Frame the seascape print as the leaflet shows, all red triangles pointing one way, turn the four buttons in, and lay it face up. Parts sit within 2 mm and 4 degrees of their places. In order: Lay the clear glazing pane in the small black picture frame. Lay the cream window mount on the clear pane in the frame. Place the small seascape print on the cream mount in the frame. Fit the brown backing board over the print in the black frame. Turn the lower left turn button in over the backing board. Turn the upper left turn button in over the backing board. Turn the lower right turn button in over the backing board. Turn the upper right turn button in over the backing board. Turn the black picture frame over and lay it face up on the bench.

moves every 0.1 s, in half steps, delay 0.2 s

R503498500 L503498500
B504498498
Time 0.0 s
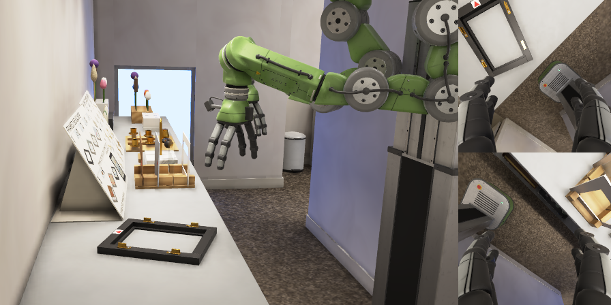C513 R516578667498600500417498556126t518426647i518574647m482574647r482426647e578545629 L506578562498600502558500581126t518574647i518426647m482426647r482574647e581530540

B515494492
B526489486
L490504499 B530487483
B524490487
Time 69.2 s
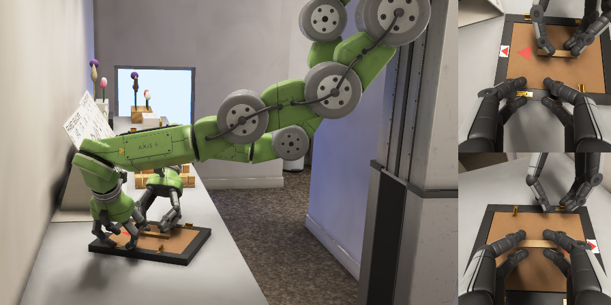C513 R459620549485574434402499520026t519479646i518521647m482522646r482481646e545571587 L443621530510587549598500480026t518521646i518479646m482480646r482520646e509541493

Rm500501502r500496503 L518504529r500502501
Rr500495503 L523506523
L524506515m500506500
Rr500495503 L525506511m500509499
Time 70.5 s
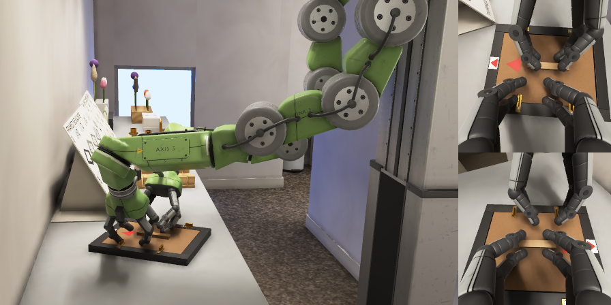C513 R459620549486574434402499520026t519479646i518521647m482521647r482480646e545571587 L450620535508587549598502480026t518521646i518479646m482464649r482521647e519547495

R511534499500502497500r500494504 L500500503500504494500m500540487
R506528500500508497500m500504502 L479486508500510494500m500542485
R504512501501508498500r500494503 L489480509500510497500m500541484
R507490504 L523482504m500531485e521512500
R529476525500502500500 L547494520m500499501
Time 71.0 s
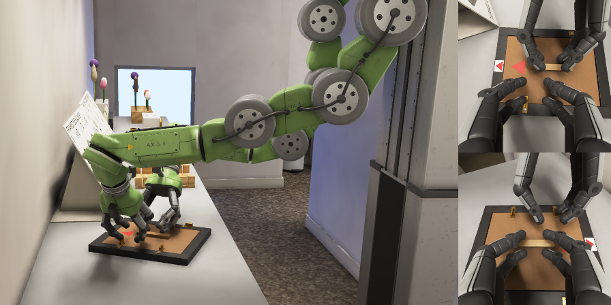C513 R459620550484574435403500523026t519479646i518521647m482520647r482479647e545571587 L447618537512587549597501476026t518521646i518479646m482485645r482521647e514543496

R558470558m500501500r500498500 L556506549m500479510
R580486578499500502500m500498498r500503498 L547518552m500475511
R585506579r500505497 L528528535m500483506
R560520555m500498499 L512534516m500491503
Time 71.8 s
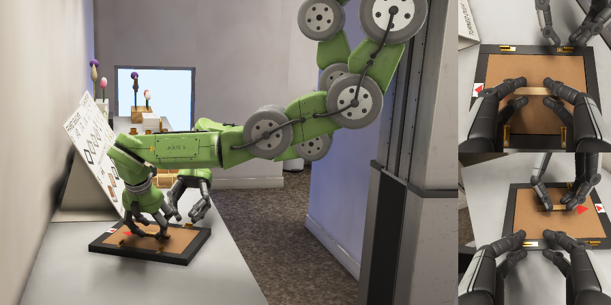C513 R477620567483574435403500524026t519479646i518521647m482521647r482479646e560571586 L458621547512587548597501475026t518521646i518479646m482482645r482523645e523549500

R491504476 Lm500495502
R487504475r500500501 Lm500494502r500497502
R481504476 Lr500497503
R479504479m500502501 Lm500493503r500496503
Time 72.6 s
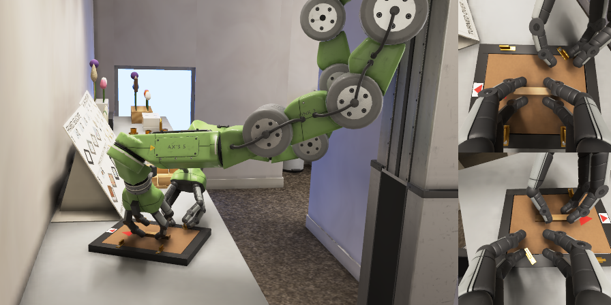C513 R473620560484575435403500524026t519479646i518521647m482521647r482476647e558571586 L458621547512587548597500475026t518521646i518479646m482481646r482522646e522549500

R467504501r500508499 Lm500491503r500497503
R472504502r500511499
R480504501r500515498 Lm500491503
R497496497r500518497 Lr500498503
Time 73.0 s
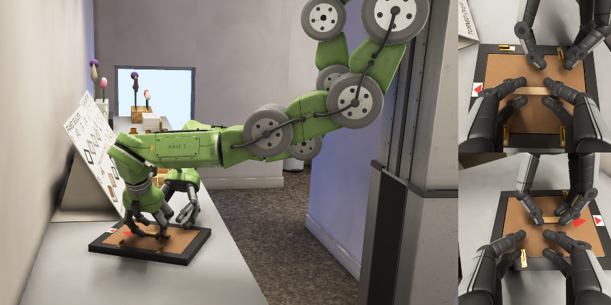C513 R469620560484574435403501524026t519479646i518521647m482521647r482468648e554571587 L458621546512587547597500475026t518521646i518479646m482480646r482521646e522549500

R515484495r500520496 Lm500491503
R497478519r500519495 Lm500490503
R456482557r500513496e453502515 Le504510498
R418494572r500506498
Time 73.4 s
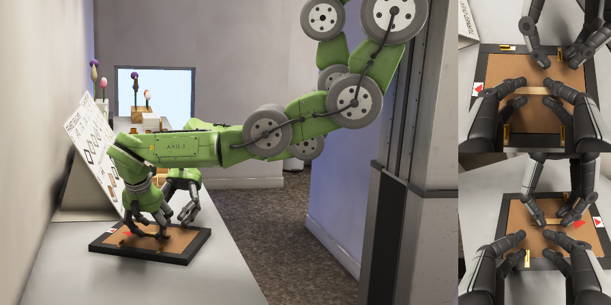C513 R471618560484574435403500524026t519479646i518521647m482521647r482481647e555571587 L458621546512587547597500475026t518521646i518479646m482480647r482521647e522549500

R404512565r500494501 Lm500491502
R420520539r500491502
R460524510 Lr500498502
R485520490
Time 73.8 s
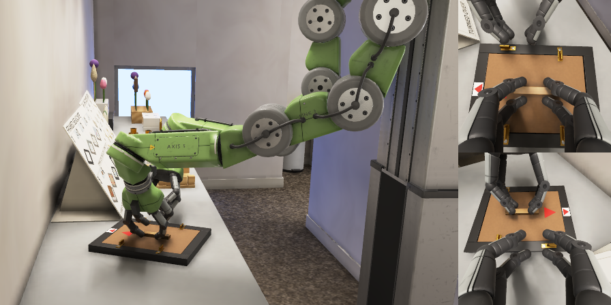C513 R455617573484574435403500524026t519479646i518521647m482521647r482484645e540569592 L458621546512587547597500475026t518521646i518479646m482479647r482522647e522548500

R492510479
R491506476 Lm500491502r500496501
R493504475
R495504472m500501500
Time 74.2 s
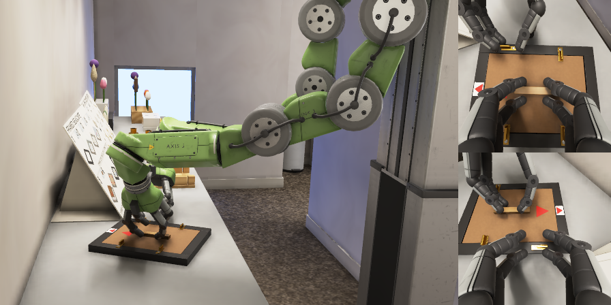C513 R452620572484574435403500524026t519479646i518521647m482521647r482479646e535569593 L458621546512587547597500475026t518521646i518479646m482479647r482522647e522548500

R498504472
R502504473 Lr500496501
R508504475 Lr500495501
R513506479m500497500
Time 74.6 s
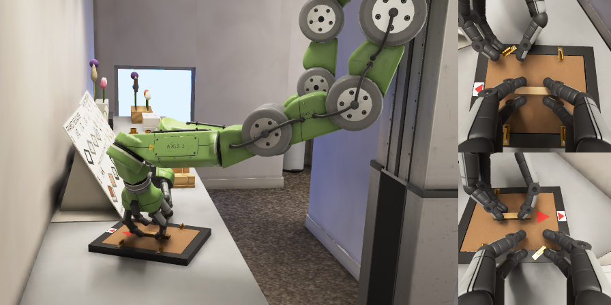C513 R451620567483575436403499525026t519479646i518521647m482523647r482479646e536569591 L458621547512587547597500475026t518521646i518479646m482479646r482522647e522548500

R513506482
R516504485m500493500
R517504486m500491499 Lr500494502
R516506488m500489498 Lm500492503
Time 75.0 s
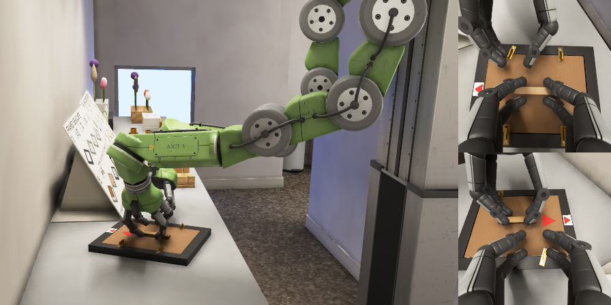C513 R454620565483575436403499525026t519479646i518521647m482528647r482479646e539570590 L458621547512587547597500475026t518521646i518479646m482479646r482522646e522548500

Rm500486497
Rm500483497
Rm500481496 Lr500493501
Rm500479496
Rm500478495
Rm500476494
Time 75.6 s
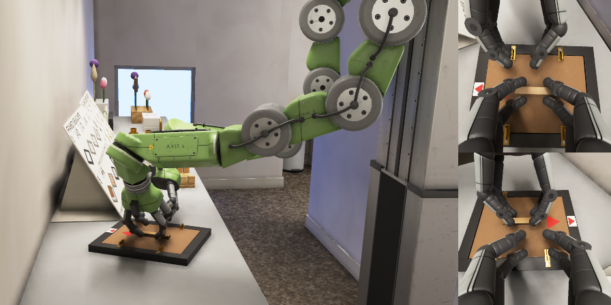C513 R456620564483574436403499525026t519479646i518521647m482530648r482479646e542570589 L457621547512587547597500475026t518521646i518479646m482479647r482523647e522548500

R498498496m500475493 L507532498r500492501
R487484502t500499500i500501500m500475493r500499500 L507526498
R486472507m500475492 L505508497
R496472507501498498500m500483494r500499500 L505484494i500499500m500492502r500493500
R504474495507490504500m500502500 L501466487t500506500i500494500m500487501r500501500
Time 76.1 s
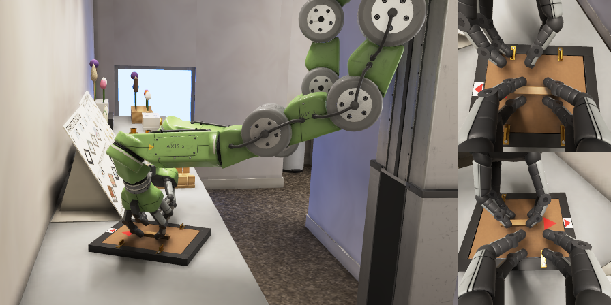C513 R454617564483574435403499524027t519479646i518522647m482517646r482479646e540570590 L458621546513587547597499475026t518521646i518479646m482478647r482521648e522548500

R511482481513480509500m500514504 L496458480t500509500i500490500m500491499r500512499
R514490472519468514500m500515505 L493462454503500503500i500492500m500498498r500513499
R511496472527454515500m500510503 L483470419503500503500m500502498r500510499
R507496474532440518500 L474470390505506507500m500503499
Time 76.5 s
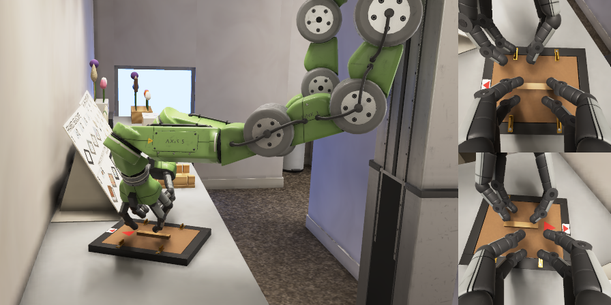C513 R454613563487578439401494514028t519478646i518522647m482514644r482478646e539569589 L457614543512587548597500475040t518528646i518472647m482466648r482523647e524548498

R504498477537428519500 L469466372507516514500
R503500479538420520500 L470452370509528524500
R504500480540418521500m500501500 L476434378512538532500
R507500477538420523500 L489410403514546542500
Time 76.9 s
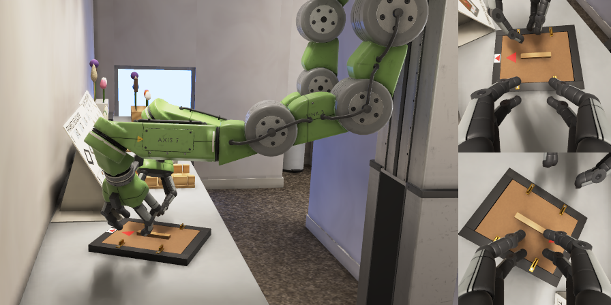C513 R456613558500590457408483464028t519478646i518522647m482521646r482478646e534567586 L451607519509585551594509468044t518530646i518470647m482469647r482530647e523545489

R510500474538424520500e493496483 L506386439518554553500e516492466
R511502472534434516500e496494480 L518370479519556557500e526494480
R509506471528446511500 L526364512520556560500
R508508473519460506500 L532370530518552555500
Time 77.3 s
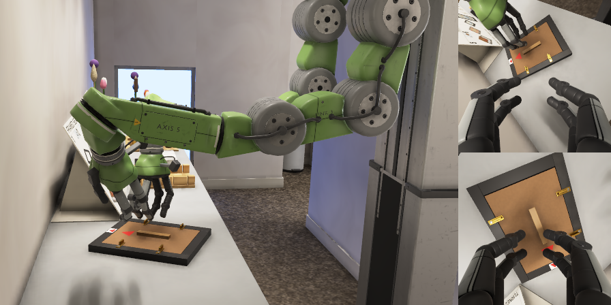C513 R457614553502599486448489415028t519478646i518522647m482522646r482478646e530565580 L449586501500580560568544441044t518530646i518470647m482469647r482530647e524542479

R508510475511472502500 L531380535516544551500
R505506483507484501500 L521404524514534539500
R502504494503494500500 L512434511507524525500
L506460502504514514500
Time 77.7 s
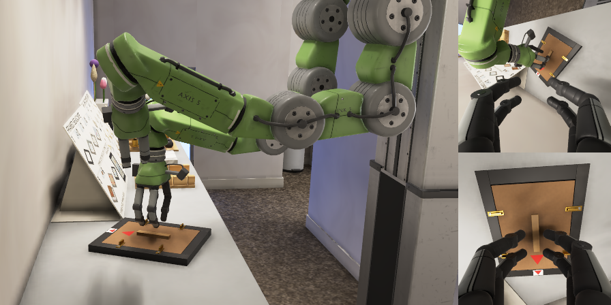C513 R458615548500600500473500404028t519478646i518522647m482522646r482478646e530565575 L455558506491571570521570432044t518530646i518470647m482469647r482530647e531539479

L504480501503506505500
hold
R503498500 L503496503
hold
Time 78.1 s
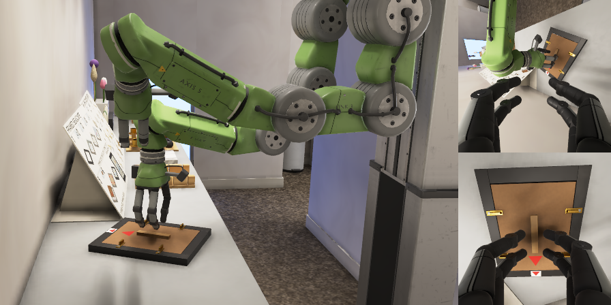C513 R458616548500600500475500403028t519478646i518522647m482522646r482478646e530565575 L455551506491568572509573432044t518530646i518470647m482469647r482530647e531536478

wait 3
R502500501
L503500503
hold
hold
R502502501
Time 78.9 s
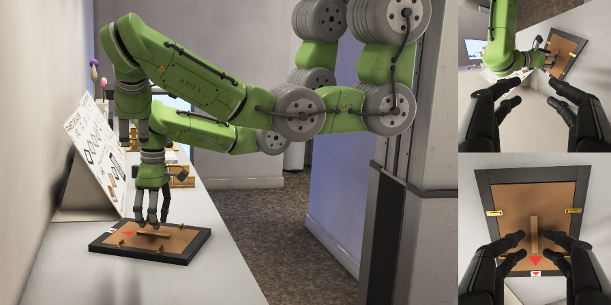C513 R458616548500600500474500403028t519478646i518522647m482522646r482478646e530565575 L455551507491568573509573432044t518530646i518470647m482469647r482530647e531536478

R500514503
R500528503500498500500
R502532501
R502530501
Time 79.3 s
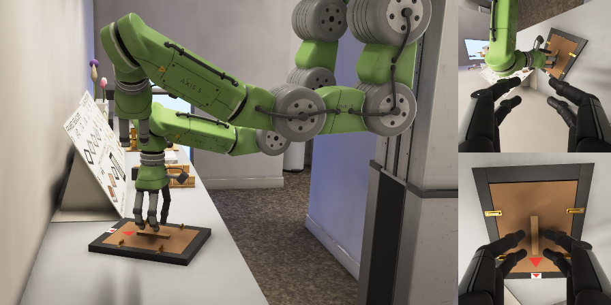C513 R458618548500600500475500403028t519478646i518522647m482522646r482478646e530565575 L456551507491568573509573432044t518530646i518470647m482469647r482530647e531536478

R502516501
hold
R503500500
R503500500t500502500i500497500m500498500r500502500
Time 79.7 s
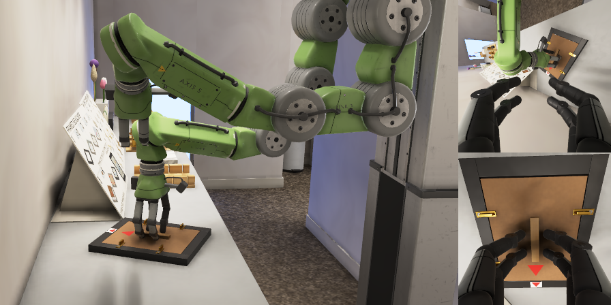C513 R458623548500600500475500403028t519478646i518522647m482522646r482478646e530566575 L456551507491568573509573432044t518530646i518470647m482469647r482530647e531536478

Rt500505500i500495500m500496500r500505500
hold
Rt500505500i500495500m500496500r500505500
Rt500505500i500495500m500496500r500505500
Rt500505500i500495500m500496500
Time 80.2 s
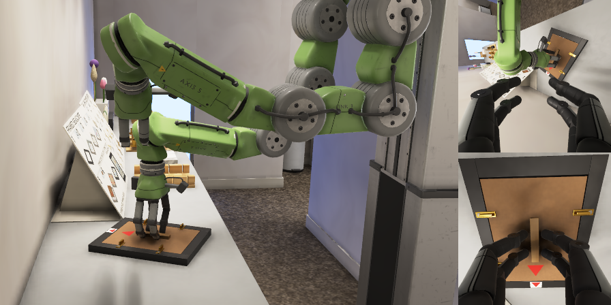C513 R458623548500600500475500403019t519483646i518518647m482518646r482482646e530566575 L456551507491568573509573432044t518530646i518470647m482469647r482530647e531536478

Rt500505500i500495500m500496500r500505500
Rt499500500i500499500m500496500r500505500
Rt500501500i500499500m500499500r500501500
Rt500511495i500485493m500487494r500513494
Rt500520490i500472485m500474486r500526486
